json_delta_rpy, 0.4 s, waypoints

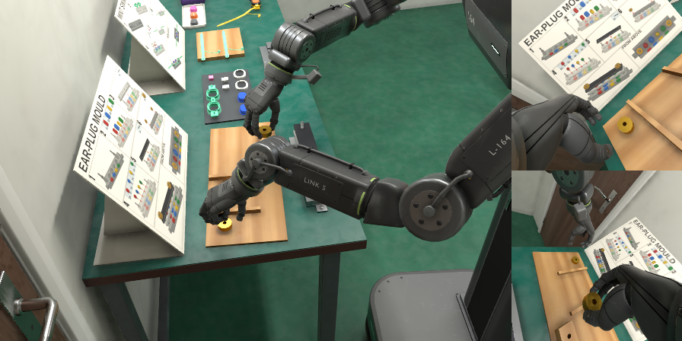R 514 -114 146, 0 0 -100, 83 56 0, 24, tips 13 21 104, 20 57 106, 5 57 105, -9 36 47, -18 35 43. L 601 82 76, 0 -5 -100, -100 3 0, 40, tips 13 -13 104, 20 -65 106, 5 -66 105, -8 -34 56, -18 -33 50. Base. Camera 494 777 812, 4 -75 -66, -100 1 -7

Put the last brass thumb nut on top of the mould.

{"right": {"position": {"x": -0.3, "y": 0.0, "z": 0.2}, "grip": 0.12, "thumb": {"thumb_x": 2.0, "thumb_y": 21.8, "thumb_z": -7.0}, "index": {"index_x": -1.4, "index_y": -11.2, "index_z": -3.1}, "middle": {"middle_x": 0.0, "middle_y": -10.3, "middle_z": -3.9}, "ring": {"ring_x": -0.2, "ring_y": 0.2, "ring_z": -0.3}, "little": {"little_x": 0.6, "little_y": -0.8, "little_z": 0.7}}, "left": {"position": {"x": 13.5, "y": -11.0, "z": -5.4}, "rotation": {"roll": 3.2, "pitch": 0.3, "yaw": -1.9}, "thumb": {"thumb_x": 0.1, "thumb_y": 0.3, "thumb_z": 0.0}, "index": {"index_x": 0.1, "index_y": 0.7, "index_z": -0.5}, "middle": {"middle_x": 0.0, "middle_y": -0.2, "middle_z": 0.0}, "ring": {"ring_x": 0.7, "ring_y": 0.0, "ring_z": -0.5}, "little": {"little_x": 0.1, "little_y": 0.0, "little_z": 0.1}}}
